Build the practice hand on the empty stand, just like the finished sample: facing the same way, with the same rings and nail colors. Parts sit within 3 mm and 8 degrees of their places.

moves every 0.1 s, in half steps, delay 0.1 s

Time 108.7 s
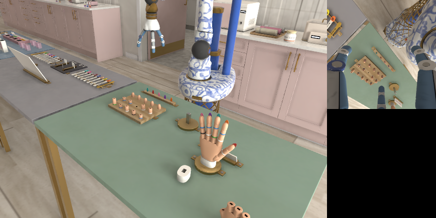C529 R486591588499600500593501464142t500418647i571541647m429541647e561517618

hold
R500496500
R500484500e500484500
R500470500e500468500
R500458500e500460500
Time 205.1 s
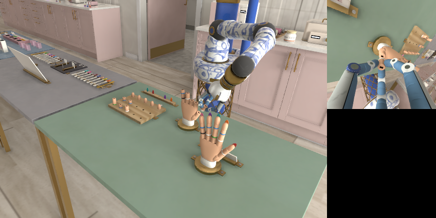C529 R548624474464585539452447570013t500485646i514507646m489507646e612558518

R493508504497506502500t501511494
R496506505t501511494
R498506504t501511494
R498506501t501511495
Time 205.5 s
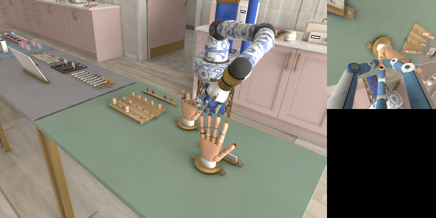C529 R547626475464585539454448572013t500485646i514507646m489507646e612559518

R498504501t501511495
R497504502t501511494
R498504504t501511494
R498504504t501511494
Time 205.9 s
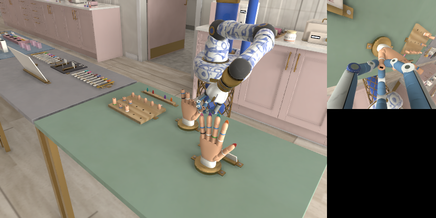C529 R546627475464585539454448572013t500485646i514507646m489507646e612559518

R498504504t501511495m509496496
R497504502t501511495
R497504502
R498506504t501511495
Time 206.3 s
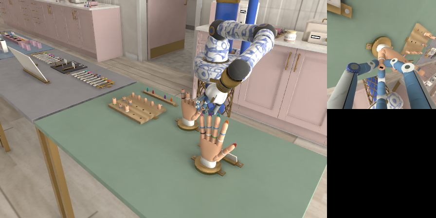C529 R546628476464585539454448572013t500485646i513507646m489506646e612560518

R498504504t501512494
Rt501512494
R498500501t501512494
Rt501512494
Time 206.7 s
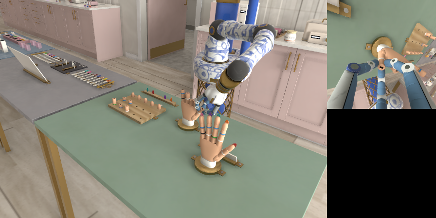C529 R546628476464585539454448572013t500485646i514507646m489506646e612560518

Rt501512495
Rt501508497i489492494m506498497
Rt500502499i497498498m501499499
Rt500499500i501500500m499500500
Rt500499500i501501500m499501500
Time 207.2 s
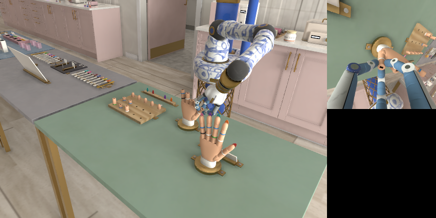C529 R546628476464585539454448572016t500483647i515508646m488506647e612560518

Rt500498500i501501500m498502500
Rt500498500i502501500m498502500
Rt500497499i502501500m498502500
Rt500498499
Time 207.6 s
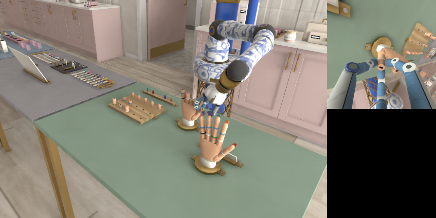C529 R546628476464585539454448572021t500480646i517509646m486508646e612560518

Rt500499500m496502500
hold
R502498499
R504490495
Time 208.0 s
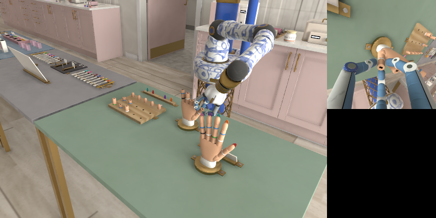C529 R546628476464585539454448572024t500480646i517510646m483510646e612560518

R506480491
R511464488i500501500
R511452488
R499446503498500497500
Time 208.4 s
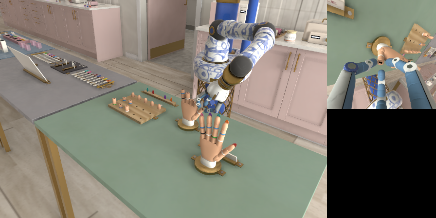C529 R548620474464585538454448572024t500480647i517510646m482510647e612556518

R482446521497500495500t500496500i504502500m496502500e503462508
R463448542496500493500t500490500i509505500m491505500e506458513
R448452559496500493500t500488500i511506500m490506500
R436456571496500493500
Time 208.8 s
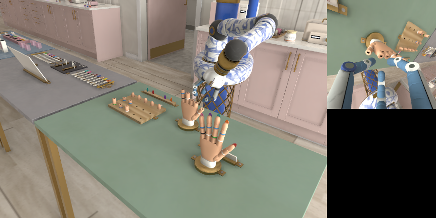C529 R541610482468588535451453573040t500471647i524514646m476514647e613546521

R432464576496500493500
R430472580496500493500m498501500
R430480580496500493500e475460506
R430494580496500493500e468468502
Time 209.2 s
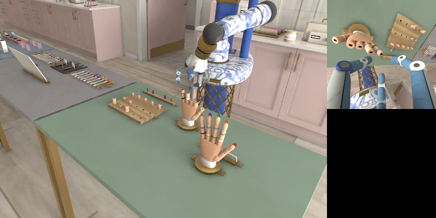C529 R524604501474592531448460575050t500467647i529517646m472516647e609535524

R430508580496500493500e462472500
R433526578498500494500
R438542575498500494500
R446558568498498497500
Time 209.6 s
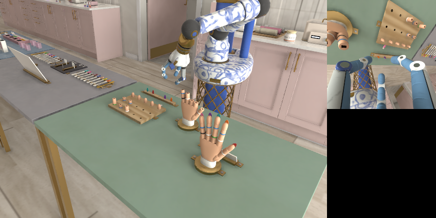C529 R510612518480594529445465576050t500467647i529517646m472516647e599531523

R451568562497498499500
R458578553499500498500
R462586548499500498500e448532478
R469588544
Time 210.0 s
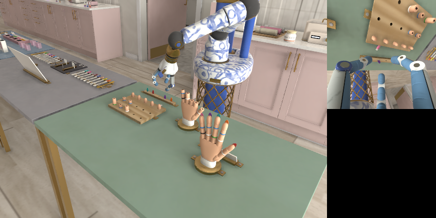C529 R501630529481594528445466576050t500467647i529517646m471516647e587535519

R476584537
R482574528
R485558521
R491538513
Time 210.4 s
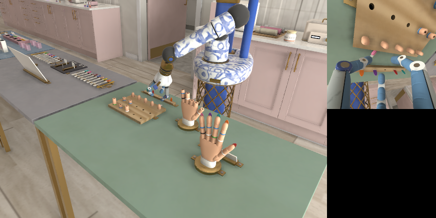C529 R497645534481594528445466576050t500467647i529517646m471516647e578542516

R495522508
R499510503
hold
hold
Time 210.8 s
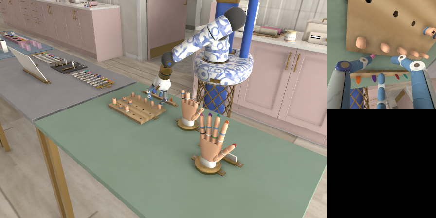C529 R497647535480594527444467576050t500467647i529517646m471516647e576543515

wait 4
R500500500
R500504500499502498500
R500508500
R500510500
R500510500
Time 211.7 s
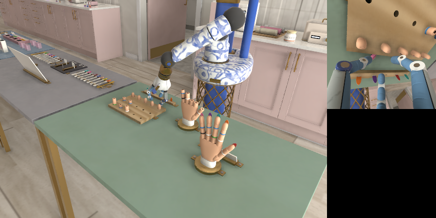C529 R497648535481594527445467577050t500467647i529517646m471516647e575543515

R500510500
R500510500
R500508500
R501504502
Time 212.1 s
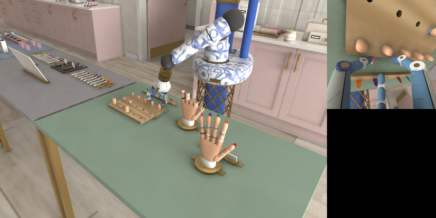C529 R497650535481595527445467577050t500467647i529517646m471516647e575545515

R501504502
R500504500
R500504500
hold
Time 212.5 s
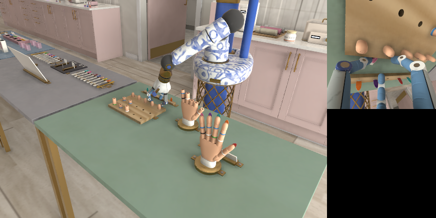C529 R497651535481595527445468577049t500468646i529517646m471516647e574545515

R500500500
hold
hold
Rt500499501
Rt500498501
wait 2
R498500504500504500500
R497500507501506502500
R496500509501508502500
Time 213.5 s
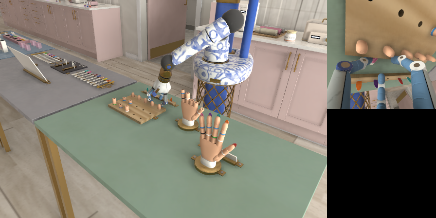C529 R497651535482595527446467578050t500467647i529517646m471516647e574545515

R498500511502510499500
R496500512502510499500
R495500510500508500500t500499500
R495502510500508500500
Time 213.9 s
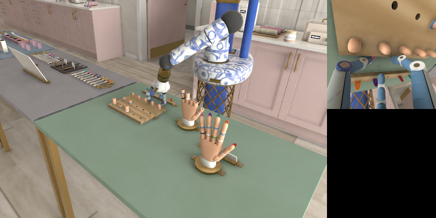C529 R496651537484594529452467581050t500467647i529517646m471516647e573546515

R495502510500508500500
R498500511500508500500
R498500511501510502500
R495500508
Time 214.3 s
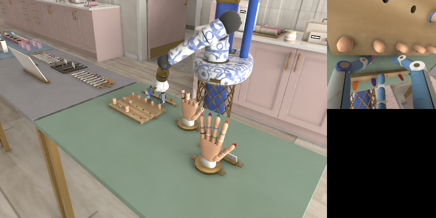C529 R495651540486594530458467585050t500466647i529517646m471516647e571547515

hold
hold
Rt500501500
hold
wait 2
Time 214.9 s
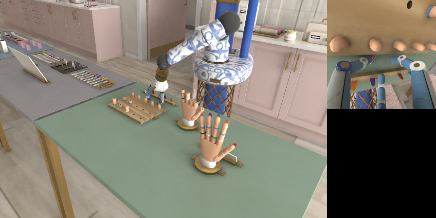C529 R495651540486594530459467585050t500467647i529517646m471516647e571547515

R501500502500502500500
R500500504499508498500
R499500510499514498500t500499500
R498500511500516500500
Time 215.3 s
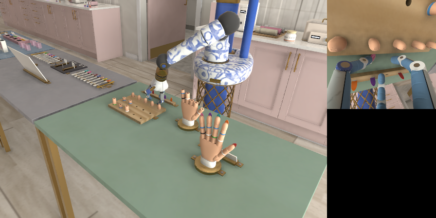C529 R495651542489594531465467588050t500467647i529517646m471516647e570547515

R499500510500518500500
R499500510500518500500
R500500512500518500500
R500500512500518500500
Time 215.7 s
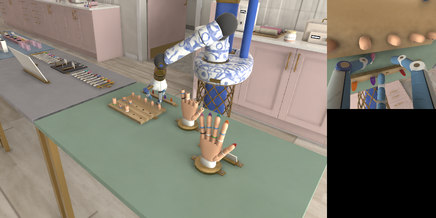C529 R495651544492594532475467591050t500467647i529517646m471516647e568549515

R500500512500518500500t500501500
R502500511500518500500
R502500511500518500500
R501500509500516500500
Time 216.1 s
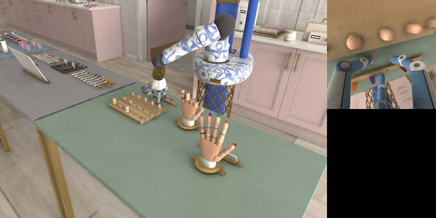C529 R495651546497594533490467594050t500468647i529517646m471516647e566550515

R501500509502514499500t500499500
R501500509502510499500e496512498
R502500506500508500500
R502500503
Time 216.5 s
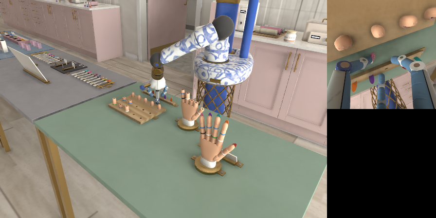C529 R496651548500594533497467594050t500467646i529517646m471516647e565551514

hold
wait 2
R499500503
R500500504
R500500504501500502500
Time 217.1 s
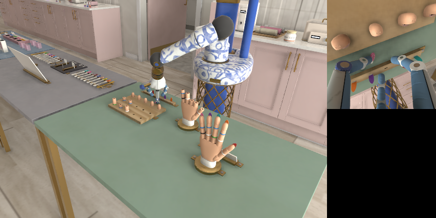C529 R496651548500594533497467594050t500467646i529517646m471516647e564551514

hold
R501492497
R500482496
R500478493499494498500
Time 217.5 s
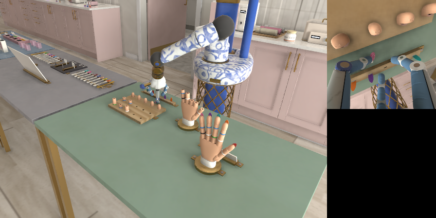C529 R496648548500594534496466594050t500467646i529517646m471516647e565550514

R500480493499486498500
R500484496501476497500
R500488496501464497500t500502500i498499500m502499500
R500492496500454496500t500508500i494496500m507496500
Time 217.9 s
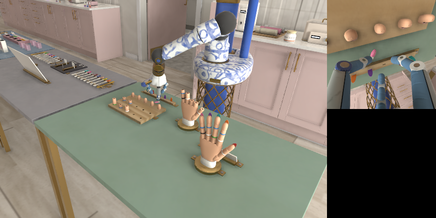C529 R496646547495594533479467592050t500467646i528517646m472516647e568546515

R501494497500448496500t500512500i491494500m510494500
R500494500500444496500t500512500i490494500m510494500e509466511
R502496499500444496500t500502499i498499499m503498499
R502496499500444496500t500507498i491495497m509495496
